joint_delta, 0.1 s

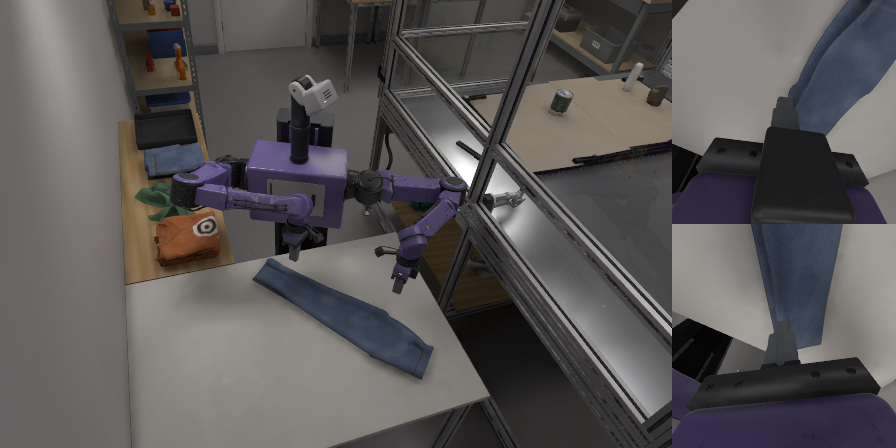R joints 117 15 83 125 76 97 8, 296 20 101, 13 -5 -99, 92 -35 14, 0. L joints 72 97 118 129 -49 -108 137, 386 369 101, 13 -5 -99, 93 -34 14, 0. Torso joints 613. Base. Camera 1365 154 1329, -71 0 -70, -8 99 7

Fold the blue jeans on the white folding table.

R492537499519505506549515 L506467501442517468415515 B500500500
